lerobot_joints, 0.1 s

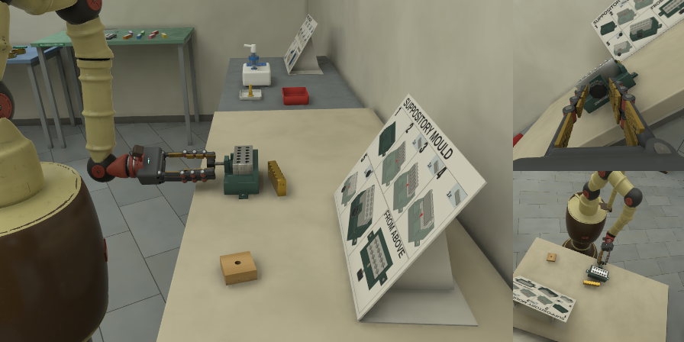R joints -48 21 71 96 -112 93 42, 483 126 934, 95 -32 0, -27 -79 -56, 43. Torso joints 262. Base. Camera 280 -896 1426, 28 85 -45, 94 -33 -2
{"j1.pos": -48.5, "j2.pos": 21.2, "j3.pos": 71.3, "j4.pos": 95.9, "j5.pos": -112.4, "j6.pos": 93.4, "j7.pos": 41.8, "grip.pos": 33, "t1.pos": 261.8, "forward.pos": 0.0, "left.pos": 0.0, "turn_left.pos": 0.0}

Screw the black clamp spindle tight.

{"j1.pos": -48.4, "j2.pos": 25.0, "j3.pos": 66.3, "j4.pos": 99.2, "j5.pos": -112.4, "j6.pos": 94.3, "j7.pos": 16.4, "grip.pos": 33, "t1.pos": 261.8, "forward.pos": 0.0, "left.pos": 0.1, "turn_left.pos": 0.0}
